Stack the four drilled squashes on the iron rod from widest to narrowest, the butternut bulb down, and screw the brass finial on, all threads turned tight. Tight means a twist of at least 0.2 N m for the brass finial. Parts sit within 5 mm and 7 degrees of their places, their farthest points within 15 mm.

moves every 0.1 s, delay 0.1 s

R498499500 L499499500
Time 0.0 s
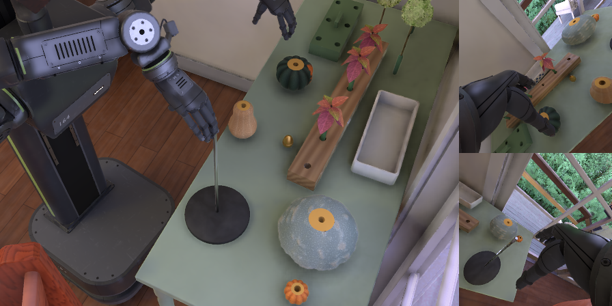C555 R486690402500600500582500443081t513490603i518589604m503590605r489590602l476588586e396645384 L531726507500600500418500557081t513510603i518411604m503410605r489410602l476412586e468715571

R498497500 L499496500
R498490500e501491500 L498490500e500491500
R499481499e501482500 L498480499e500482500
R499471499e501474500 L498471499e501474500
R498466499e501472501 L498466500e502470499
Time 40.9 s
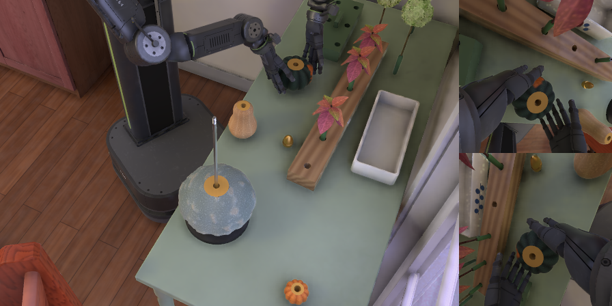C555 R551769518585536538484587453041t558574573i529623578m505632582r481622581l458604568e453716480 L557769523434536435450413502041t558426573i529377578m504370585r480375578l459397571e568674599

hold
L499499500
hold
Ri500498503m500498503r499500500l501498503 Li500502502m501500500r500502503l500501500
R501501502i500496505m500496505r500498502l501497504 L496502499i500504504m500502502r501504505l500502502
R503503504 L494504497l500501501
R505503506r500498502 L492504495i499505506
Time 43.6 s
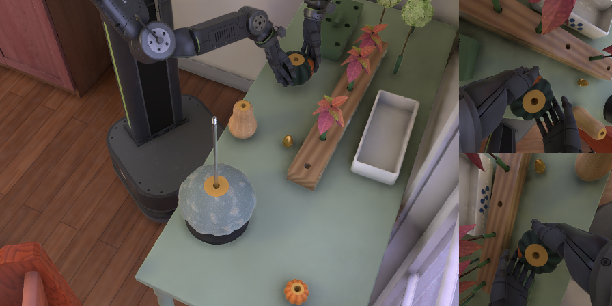C555 R552760517584539537482585451028t550579570i527612590m505625589r481622581l460598576e456713478 L553760518434539435449414501032t550421570i528386587m505369584r480378581l460399574e569670599

R485459461502501497500 L474459452498502502500r502505505e508496482
R482461452i498499500 L471462443
R480464446501501497500 L469465437498502502500
R479465445501501497500m500498503 L468466436498502502500
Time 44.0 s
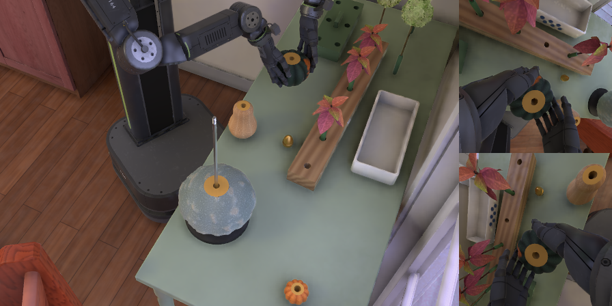C555 R544749500585539536481585452028t550579570i527612590m505626589r481622581l460597577e448709464 L546749501433539436449414501032t550421570i528386587m505369583r481378581l460399573e571669593

R478465444 L468466436
R478464444502501497500i498500500m500497503 L468465436498502502500r501504505l500501500
R478464445m500495505 L468464436e509501445
R479462445502501497500 L468463437498502502500e506499442
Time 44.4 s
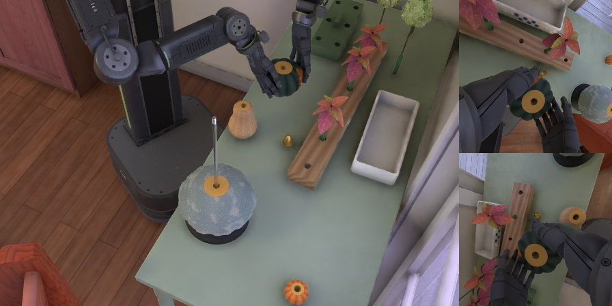C555 R536738481585539534480585452028t550579570i527613590m505627589r481622582l460597577e436702451 L537738482432539438449414502032t550421570i528386587m505369583r481378581l459400574e574671578

R479460447 L469461438m500503504l500499499e503496441
R480458448502501497500i498499500 L469459440498502502500e500493442
R480455450 L470456442497502503500e498490446
R480453452501501497500 L471453444497503502500m500502503r501506506
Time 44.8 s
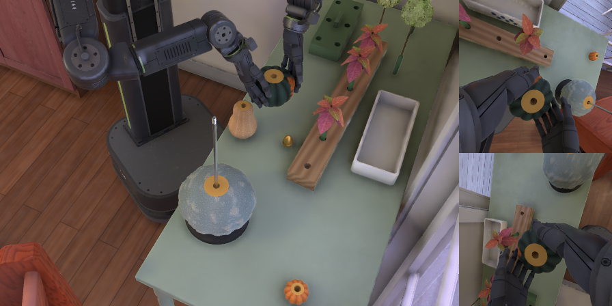C555 R528725463586539533479586453028t550579570i527613590m505627589r481622582l460597577e425693442 L529726463431539439449414503032t550421570i528385587m505369583r481377580l459399573e575668560

R481450454501501497500 L472450446
R482448456501501497500m500496504 L472447448498502502500
R483445459502501497500r501498502 L473445451498502502500m500503504r501505506
R483443461502501497500 L474443454498502503500e486478454
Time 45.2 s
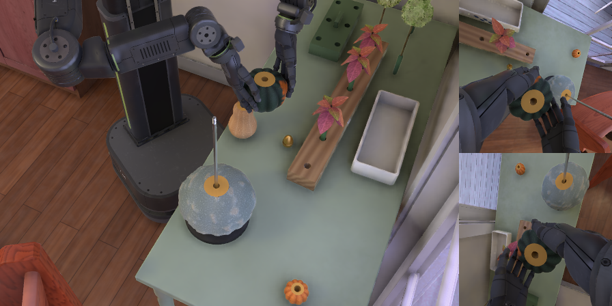C555 R521709448587539531478586453028t550579570i527613590m505626589r481622582l460597577e415682437 L522710448430539440449414504032t550421570i528385587m505368582r481377580l459399573e572663545

R484440464501501497500m500497503 L475441457498503503500
R485439466501501497500i497499500 L475439459r501506507
R486437469501501497500e488463493 L476437461498503502500
R487436470501502497500e488457494 L477435463
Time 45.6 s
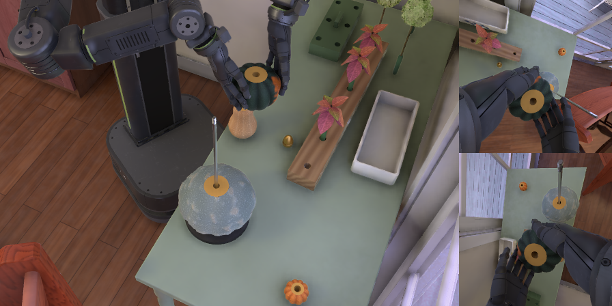C555 R515690435587539529477585453029t550579570i527613589m505626589r481622582l460597577e409672434 L516691435429539442449414505032t550421570i528386587m505368582r481377580l459399573e566654532

R487435472e487448495 L478434464498503502500
R487435472501502497500 L478434465i499502502
R485437470m501497503e489452501 L476437464497503503500r501507508
R483441468502502497500r502498502e487453504 L473441461497503503500
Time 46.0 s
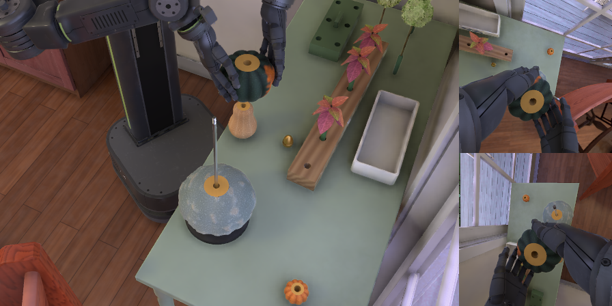C555 R509671424588539527476585454029t550579570i527613589m505626589r481622582l460597577e405656433 L511671424427539444449414506032t550421570i527386587m505368583r481377580l459399573e558645522

R478455464502502497500e483464505 L468456458498503503500
R474473462501503497500i497498501 L464473456498504503500
R474491465501503498500i497498501 L464491459
R477504472 L467505466498503502500l500501500
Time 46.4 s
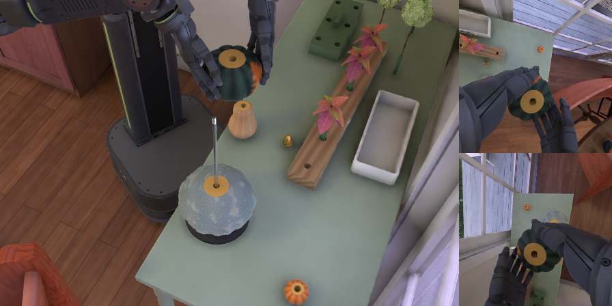C555 R499663411589539524475586455029t550579570i527613589m505626588r481622582l460597577e398647435 L501663411425539447450414508032t550421570i527386587m505368583r481377580l459399573e544641509

R484510481501502498500 L474511475498502502500
R491510490 L481510484
R497506497 L487506492r501507508
Rr501498502
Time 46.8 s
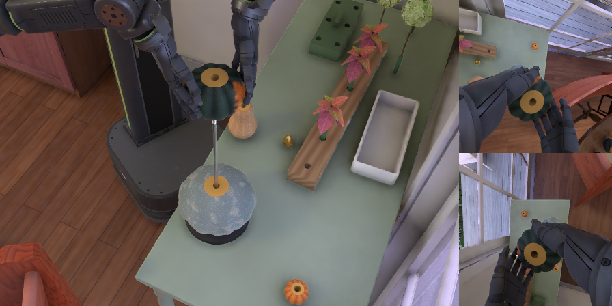C555 R495666406589539522474586455029t550579570i527613589m505627588r482622582l461597577e394649435 L497666406424539448449414509032t550421570i527386587m504369583r480377581l459400573e537643504

Rm500497503 L493500499m501503503
Lr501508508
Li500501501
Lr501507507
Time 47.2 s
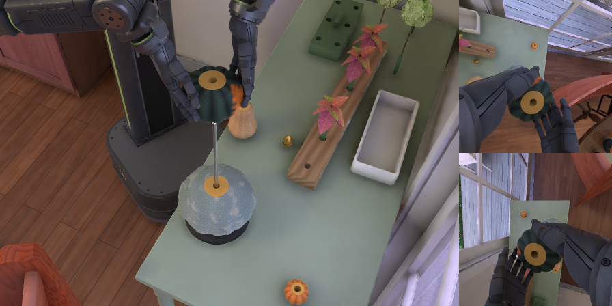C555 R494666406589539522474585455029t550579570i527613589m505626589r481622582l461597577e394649435 L496667405424539448449414509031t550421570i527387588m505370584r480379582l459400574e536643503

Lm499502502r501505506
hold
L494498501498501503500r501506507
hold
Lr501507508
hold
R506499506 L494499500r502508508
R506504505503499497500r502498502 L494503499500500502500m500501501
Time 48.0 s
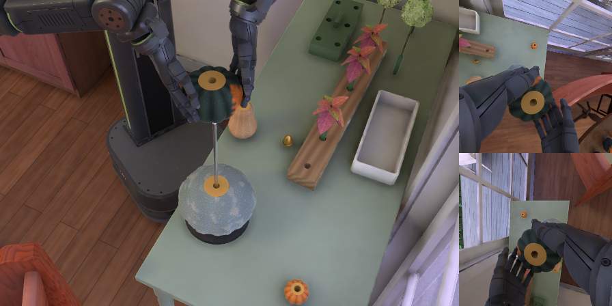C555 R494666406589539522474585455029t550579570i527613589m505626588r481622582l461597577e394649435 L496667405424539448450414510031t550421570i527387588m505370584r480378581l459400574e536644503

R507509505504499496500 L495508499501500501500l501499498
R506513505 L495512499i499501501r501506507
R506514505i497498501 L495514500m499502502e498507497
R506515506 L494516500r501507508e499508497
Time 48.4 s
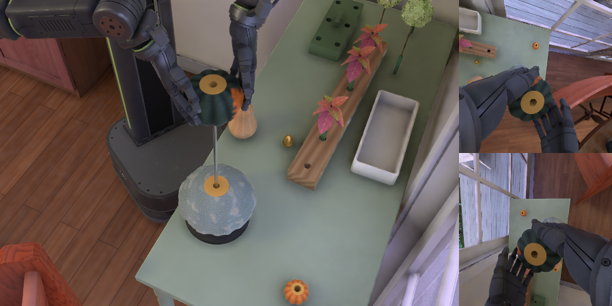C555 R495670405590537523475587457029t550579570i527613589m505626588r482622582l461597577e394651435 L497670405425541448448415508031t550421570i527387588m505370584r480377581l459400574e536645503

R506518506 L494518501i500500501r502509509
R506525506 L494525501m499501501
R505535506 L494534500
R505546505 L494546500i500502501r501506507
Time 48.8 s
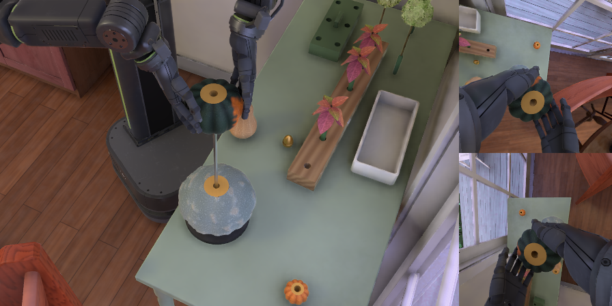C555 R495678406590537523475587457029t550579570i527613589m505626588r482622582l461597577e393655435 L497678405425541448448415508032t550421570i527386588m505370584r481379582l459400574e537648503

R505556506 L493556500
R505562506 L493562501i500501500r501507508e501534498
R505565506 L493564501r502509509
R505566506e505523500 L493565501
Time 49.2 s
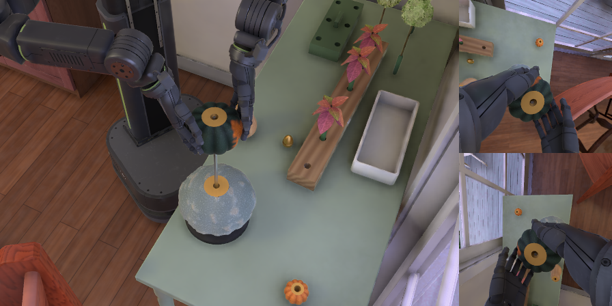C555 R495697405590537523475587457029t550579570i527613589m505626588r482622582l460597577e391662436 L497697405425541449448415508031t550421570i527386588m504370584r480378581l459400574e539658503

R505566506e505523501 L493566501
R505565506e509526501 L493565501i499501501r502507507
R505563506r501497503e509528502 L493563501
R505556506 L494556501
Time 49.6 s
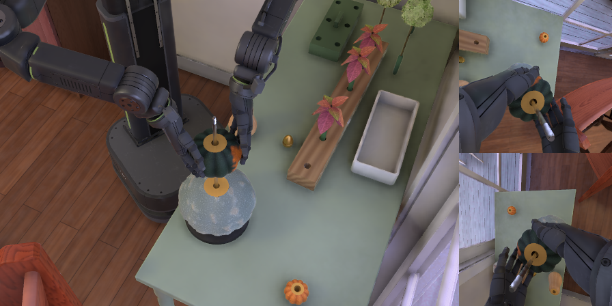C555 R495718405590537523475587457029t550579570i527613589m505626588r482622582l460597577e393669436 L497719405424541449449415508032t550421570i527386588m505369584r480379582l459400573e537669503

R505547506 L494547501r502507508l500499499
R505534506 L493535501
R505524506 L493524501
R505516506 L493516501r502508509
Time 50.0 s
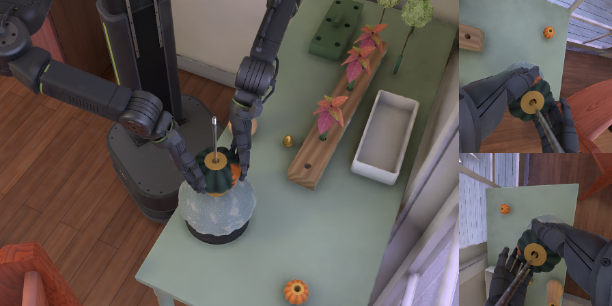C555 R495732405590537523475587457029t550579570i527613589m505626589r481622582l460597577e395675437 L497732405424541449449415508032t550421570i527386588m505369584r480378581l459399573e533677502

R505511506 L494511500i500501501l501501501
Rm501498502 Lr502509509
hold
R506501505 L493501500i500501501m498500500r502507507
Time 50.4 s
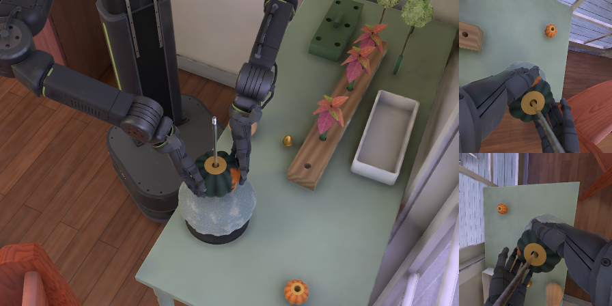C555 R494735406590537523475587457028t550579570i528613589m506626589r482621582l461597577e395676437 L497735405425541449448415508031t550421570i527387588m505370585r480380583l460400573e532679502

Rm500498502 Li500501501
Rl501500500 Lm498501501
hold
Ri497500500r501500500 Lm499501501
R504500504502500497500t501500500i498502498m500499501l500501499 L497499501t501500501i500499500m499500500r502505506
R500499502t504498502i499505495m500503497r500502498l499504496 L500499502t503502502i501495496m500499499r501501502l499498498
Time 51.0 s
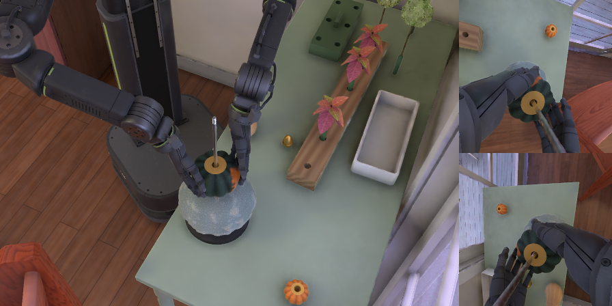C555 R495735406590538523475587457028t550579570i527613590m506626589r482621582l461597577e396676437 L497735405425541448448415508031t550421570i527387588m504370584r481379583l460400573e531679502

R497499500t506496502i501509490m499505494r499502497l498506493 L504498503t505503502i501492491m500499498r500498497l499497496
R494499498t506496502m499505494r499503496l498506493 L507498504t506504502i501493491r500497496l499497496
R491498497i501507491m499504495 L512495507
R488497496i501504495m500502498 L517491510t503502501r500497496
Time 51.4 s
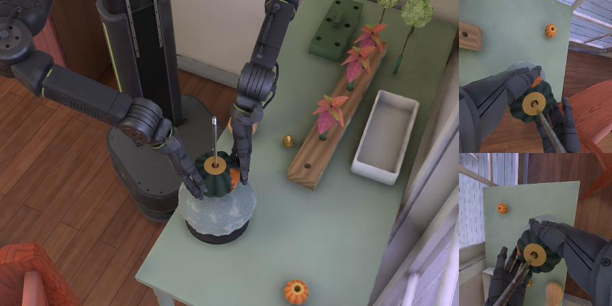C555 R494735405590536524477588458038t557575572i528620582m505631583r481623580l459603570e394677437 L498735405424539448450414508037t556425572i528380582m504371585r481378581l459398571e534679503

R486494495 L518482512r500498498e520489509
R484489494 L516472514
R483481495 L511468513500501500500
R483472498 L506471511
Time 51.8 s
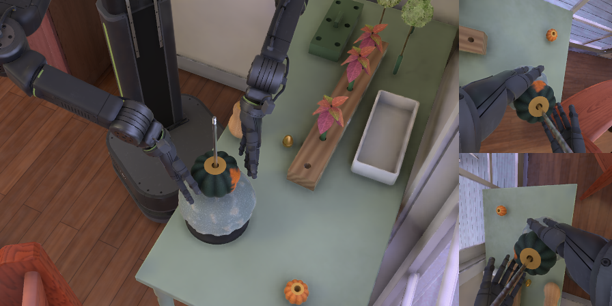C555 R489733403591535524477588458041t558574573i529623578m505632582r481625578l459604569e390675438 L503729409424539448450414509039t558426573i528380581m504371586r481376578l459397570e542675507

R486470501 L502479508
R490473503
R495481504
R498490503 L501498502
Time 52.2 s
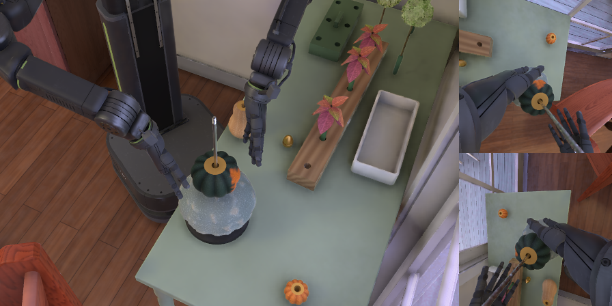C555 R484723403591535524477588458041t558574573i529623578m505632582r481625578l459604569e385672439 L504723411423539449450414509039t558426573i528380581m504371586r481376578l459397570e544672508

hold
hold
hold
hold
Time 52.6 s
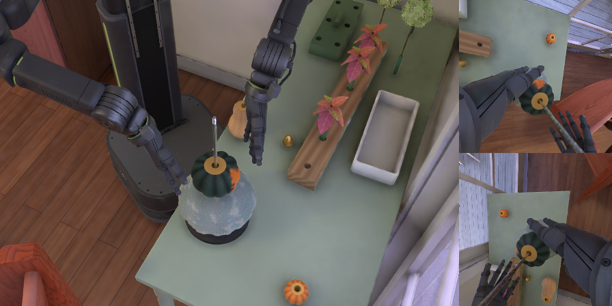C555 R484723403591535524477588458041t558574573i529623578m505632582r481625578l459604569e385671439 L504723411423539449450414509039t558426573i528379581m504371586r481376578l459397570e544672508

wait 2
R502498503 L501499503
L502499504
hold
R501499503
hold
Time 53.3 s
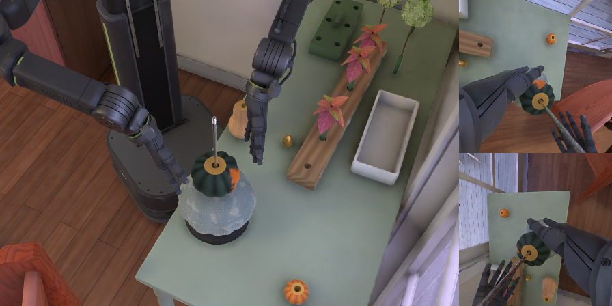C555 R485722403591535524477588458041t558574573i529623578m505632582r481625578l459604569e385671439 L505723411423539449450414509039t558426573i528379581m504371586r481376578l459397570e545672509

hold
hold
Lt501501500i500499498
Lt505514509i498504505m500501501r500501501
Lt498542525i493515515m500513511r503507509l502501502
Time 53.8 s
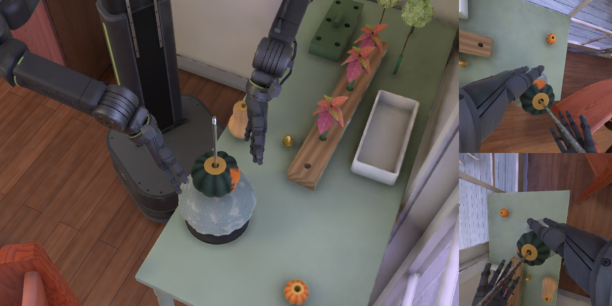C555 R485722403591535524477588458041t558574573i529623578m505632582r481625578l459604569e385671439 L505723411423539449450414509041t559429575i528381583m504371586r481376579l459397570e545672509

Lt474566531i491525520m499526517r505515514l507505507
Lt457567522i492526517m499531516r507526519l511511513
Lt462547507m499526508r506526515l512512512
Lt478525498r504519509l510508507
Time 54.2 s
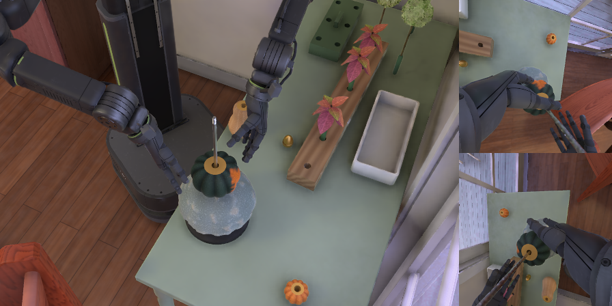C555 R485722403591535524477588458041t558574573i529623578m505632582r481625578l459604569e385671439 L505723411423539449450414509081t522504605i518409604m503407605r488404600l471408583e545672509

Lt490510497l507505504
Lt493504499l504503502
R499498501 L501500503499500500500r500501500
R498494501500501500500 L503501505497502498500
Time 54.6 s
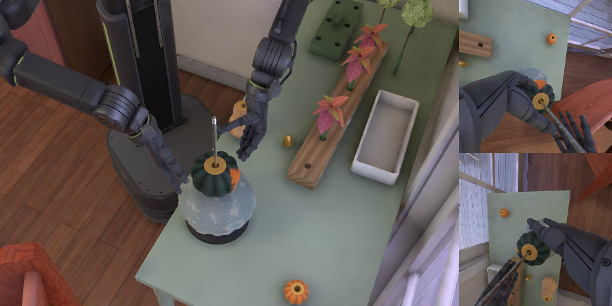C555 R485722403591535524477588458041t558574573i529623578m505632582r481625578l459604569e385671439 L505723411423539449450414509081t514510603i518410604m503410605r490410602l476412586e545672509

R496489500500503500500 L507502509495504495500
R493483500500504500500 L512504515492506491500t499500500
R490478499500506500500 L515507522489508488500
R487471498500507500500 L516510529487510486500e525498524
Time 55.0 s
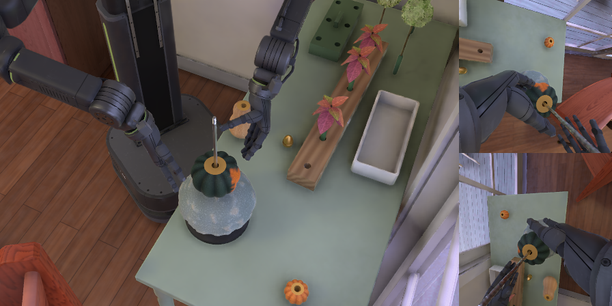C555 R482718403592535520475588459041t558574573i529623578m505632582r481625578l459604569e382669439 L508724415424541450444419519081t513511603i518410604m503410605r490410602l476412586e550672513

R485466498500509500500 L515514535485511485500e527498529
R483462497500510500500 L513517541485511484500
R482459496500511500500 L510520547484511484500
R481458496500511500500 L507523553485511484500
